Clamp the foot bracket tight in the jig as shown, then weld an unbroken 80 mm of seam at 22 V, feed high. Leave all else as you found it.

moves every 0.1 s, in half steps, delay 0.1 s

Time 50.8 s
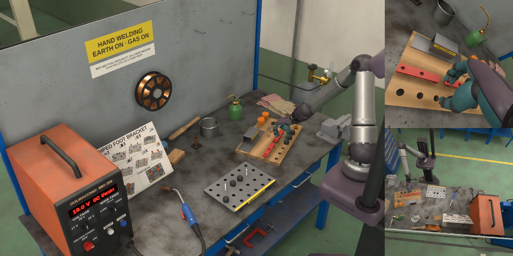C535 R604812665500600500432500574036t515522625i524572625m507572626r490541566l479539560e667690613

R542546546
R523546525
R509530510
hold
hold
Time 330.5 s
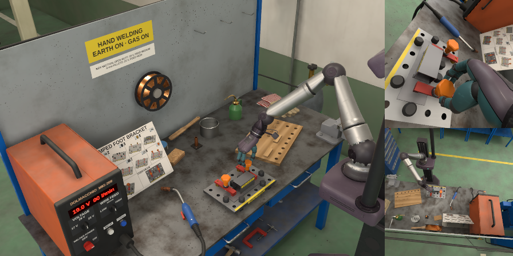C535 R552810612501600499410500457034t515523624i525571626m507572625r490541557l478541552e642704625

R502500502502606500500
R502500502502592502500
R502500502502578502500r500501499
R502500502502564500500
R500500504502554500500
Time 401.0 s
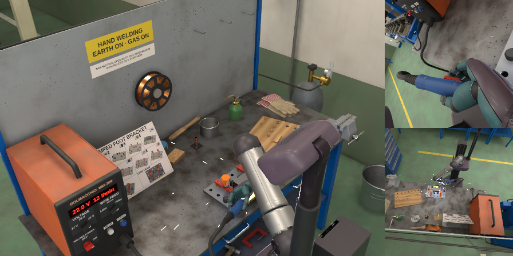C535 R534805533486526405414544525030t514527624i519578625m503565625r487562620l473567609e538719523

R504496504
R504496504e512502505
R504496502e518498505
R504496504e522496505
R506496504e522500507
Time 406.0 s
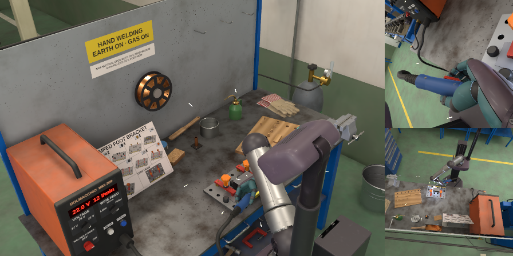C535 R542806540486527405414544525031t514526624i520578625m503566625r487562620l473567609e547722527

R504496504
R504496504
R504496502
R504496504
R504496504
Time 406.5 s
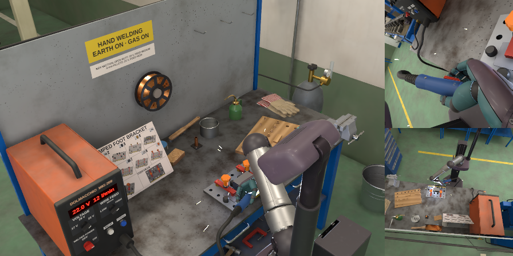C535 R543806541486527405414544525031t514526624i520578625m503566625r487562620l473567609e547722527

R504496504
R504496502
R504496502
R504496502e512504503
R504496504e520500501
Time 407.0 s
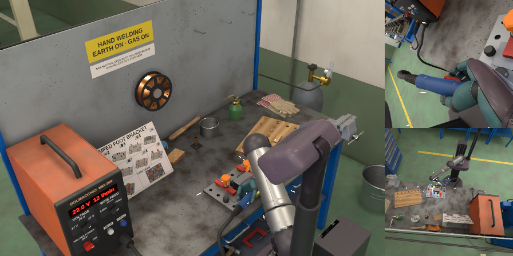C535 R544806542486526405414544525031t514526624i520578625m503566625r487562620l473567609e548723528

R506496504e524498501
R506496504e526500503
R506496504e516504503
Re512506503
hold
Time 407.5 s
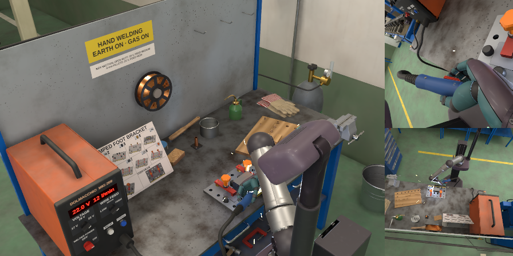C535 R545806543486527405414544525031t514526624i520578625m503566625r487562620l473567609e551722528

hold
R500496500
hold
hold
R505484486
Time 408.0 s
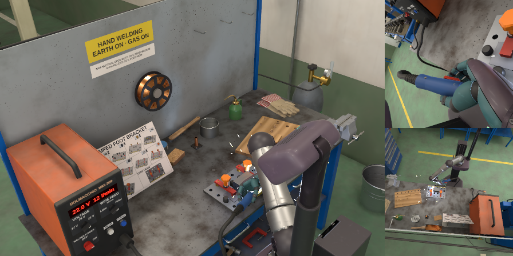C535 R545806543486526405414544525031t514526624i520578625m503566625r487562620l473567609e552722528

R513468471t506526491i501473494
R522450453
R527438439
R519438435494496506500t510527491i501474494
R505442440497492510500
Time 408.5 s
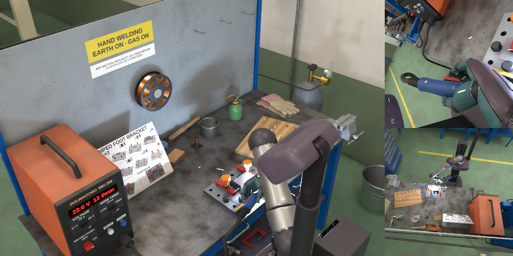C535 R548798536487527405414544524033t510526624i520579626m503566626r487562620l473567609e552715524

R487454451503484516500t513528491
R474464461509478524500
R462474470513474527500
R456478472514474529500t513528490i501472493m500498499
R451482477514472529500i501471493
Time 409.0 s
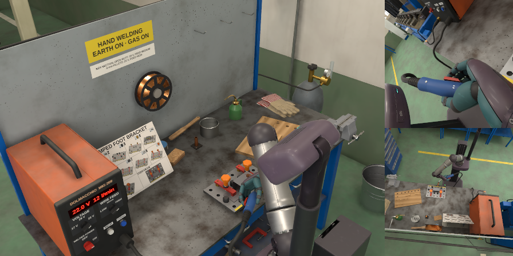C535 R545791527497536407406531515033t511526624i520579626m502567626r487562620l473567609e550704516

R445486481516472529500
R437492489516472529500
R430496498516474529500
R420502508516474529500
R413508519516474529500
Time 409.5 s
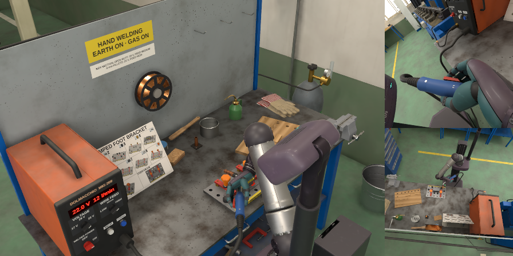C535 R532790525507552415401510498033t512525624i520579626m502566625r487562620l473567609e546700512

R407514527513476527500
R408518533511478525500e475530515
R408518537511480523500t511529490m501500500e473534517
R410520539511482521500e473540519
R410520539509482520500e473546521
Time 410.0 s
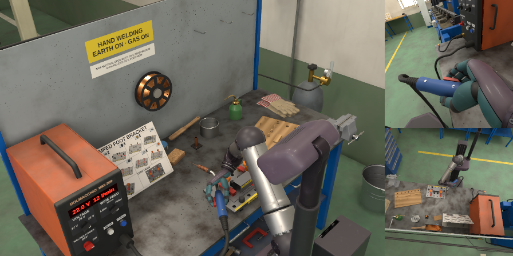C535 R512795532512566426402494480033t514524625i520578626m502566625r487562620l473567609e540705514

R412522541509482520500e471550522
R412522541509482522500e469556522
R416526540509482522500e469560522
R424532540509484520500e471564522
R434540537509488516500e475564521
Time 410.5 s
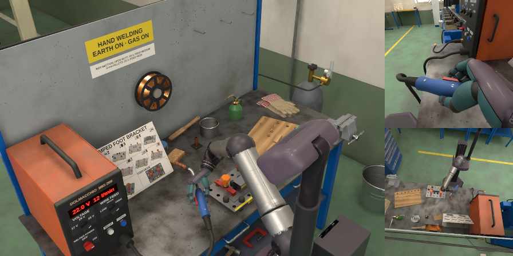C535 R493802541512576436408485465034t516524625i521578626m503566626r487562620l473567609e532716518

R448550533509494514500t506530490i500473493m500498499e483562519
R459558528509498510500e489558517
R469562526508502508500e493556514
R473564525508502508500e493554512
R479564521510504507500e496546508
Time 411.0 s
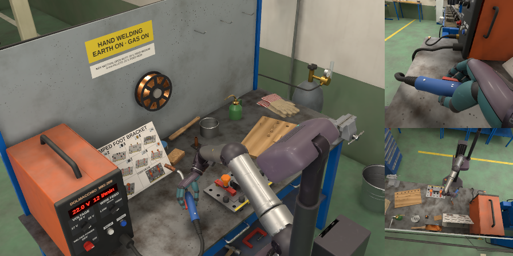C535 R482814549508582444410482460033t517524625i522578626m502566625r487562620l473567609e528728523

R485560517513504509500t504530490e498530504
R493552510521506511500e504504496
R498542504529506515500e507478490
R502538498533506514500t501529490e511464485
R504532496531506514500e513462487
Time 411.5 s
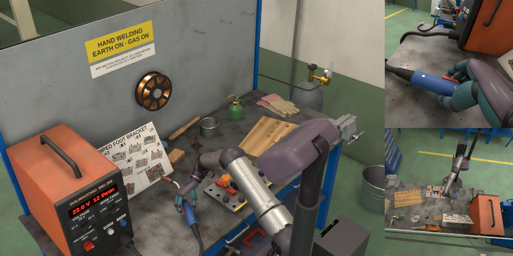C535 R479827552501590457410481460034t519524625i523578626m502568626r487562620l473567609e527733524

R504526496527504513500t500529490i498474493m502495497e509468489
R504524496524502509500t499522494i498480496m501495498e508474492
R504514498518500505500t499508498i499493499m500498499
Rt500499500i500501500m499500500r500500499l500501500
R502502498504500502500t500495500i501504500m500503500r500503500l500504500
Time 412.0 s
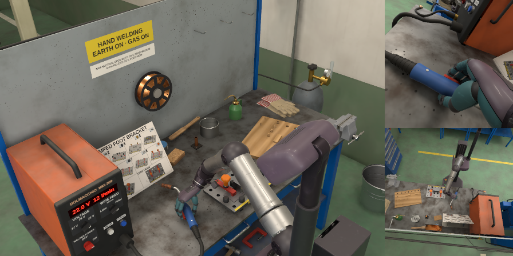C535 R479833552494596473410483459032t520526624i522577625m502570627r487562620l473567609e528727523

Rt499492501i501506500m500505500r500505500l500506500
Rt497478500i500516500m501517498r499524501l499520500
Rt495474500i499518499m501518497r500526500l500519500
Rt493474499i498508499m503514497r501520500
R506506500t493479498i499496500m502503500r501505500
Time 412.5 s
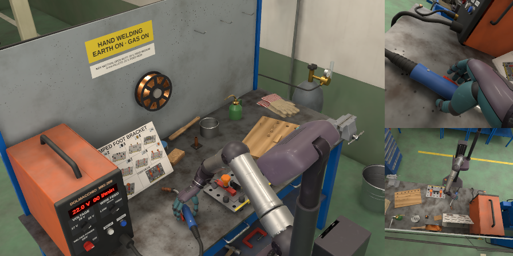C535 R479832552494596474410483459067t519511624i522597625m502589625r487587621l472589609e528726522

Rt493484498i499491501m501497501r500499500
Rt493487498i500493500r500497500
Rt493490498
Rt494492499i500499500
Rt494494499
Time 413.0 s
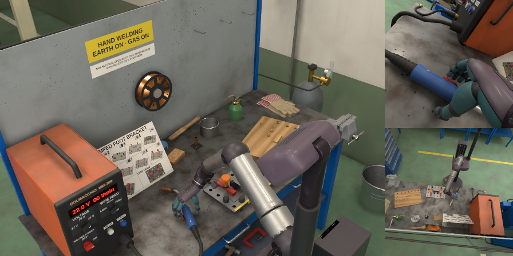C535 R479832552494597475410484459072t515500624i521587625m504588625r487588621l473588609e528726522

Rt494496499
Rt494497499
Rt494498499
Rt495500499
Rt495501499
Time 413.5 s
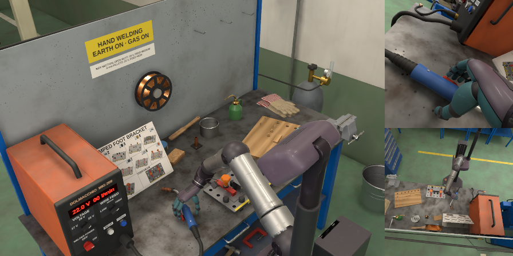C535 R479832552495597475410484459071t515501624i521588626m504588626r487588621l473588609e528726522

Rt495502499
Rt495503500
Rt495504500
hold
Rt494504500
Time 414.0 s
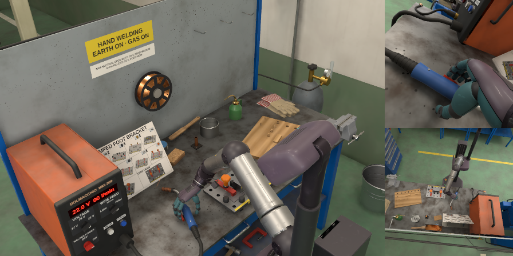C535 R480832552495597475410484459069t515504623i521588626m504588625r487588621l473588609e528726522

hold
Rt495504500
Rt495504500
R500498496t495505500
R500480496
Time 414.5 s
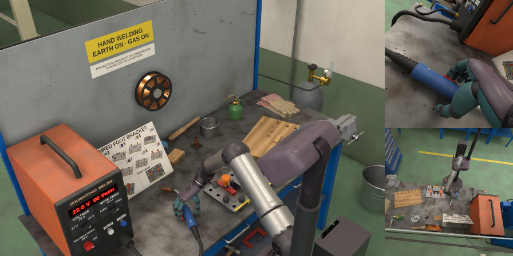C535 R480832552495597475410484459067t515506623i521588626m504588626r487588621l473588609e528726522

R500456498t497504500
R502432498t502499501
R502416498t504497501
R502406498t504497501
R504394500e519442471
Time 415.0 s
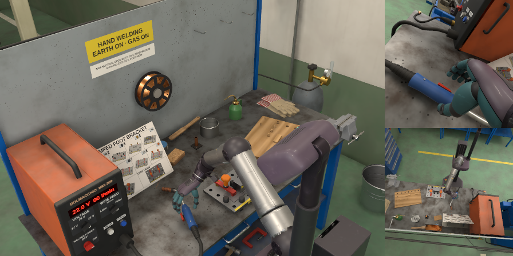C535 R479821552494596474410483459065t513508624i521588626m504588626r487588621l473588609e529719519

R512384501
R530388504500506500500
R559406509504518500500
R589436513506528500500
R613464518508534500500
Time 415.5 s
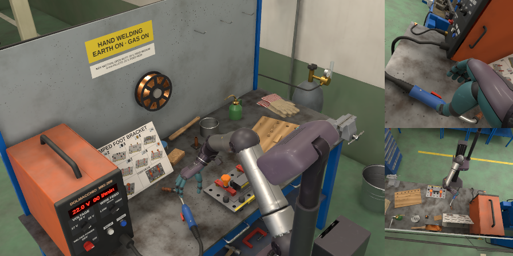C535 R485799553492597476408484464066t514507625i521588626m504588626r487588621l473588609e535705511

R625486520508538500500
R631496521508538500500
R631498521508538500500
R631496521508538500500e559470483
R629496521508538500500
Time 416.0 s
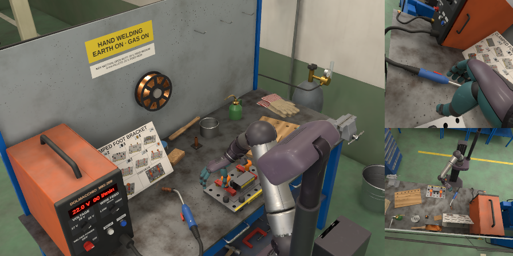C535 R512796558487598485402485490066t514507625i521588626m504588626r487588621l473588609e547694505

R631498519508540500500
R631498519510538499500
R629498519510538499500
R629498521510538499500
R629498519508538500500
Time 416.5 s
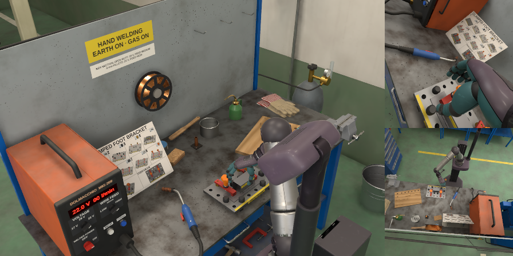C535 R540795563484599496403485518066t515507625i521588626m504588626r487588621l473588609e558689502

R623498520508538500500
R613498516508534500500
R595498513506528500500
R575498510506522498500
R548498507504516498500
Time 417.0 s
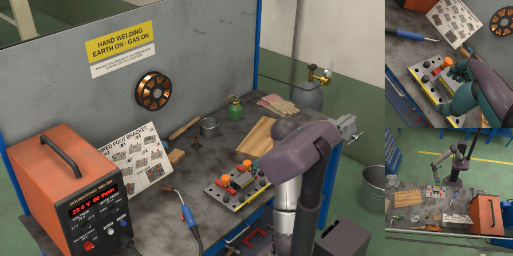C535 R564795568484599506410483541066t515507625i521588626m504588626r487588621l473588609e566689502

R526498503
hold
R502498498500500500500
hold
hold
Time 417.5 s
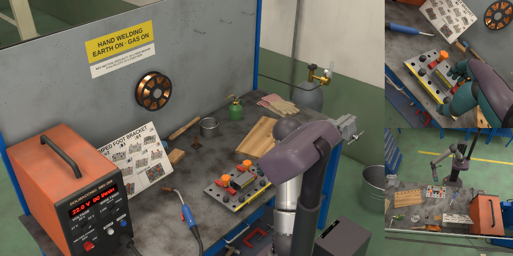C535 R569795569485599508413483546066t514507625i521588626m504588626r487588621l473588609e568689502

hold
hold
hold
hold
hold
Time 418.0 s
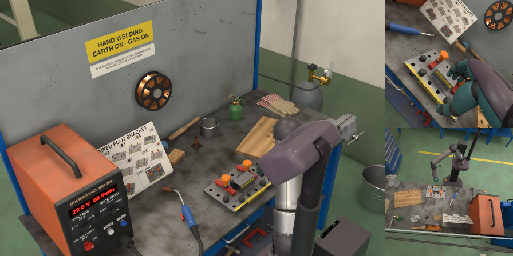C535 R569795569485599508413483545066t515507625i521588626m504588626r487588621l473588609e568689502

done
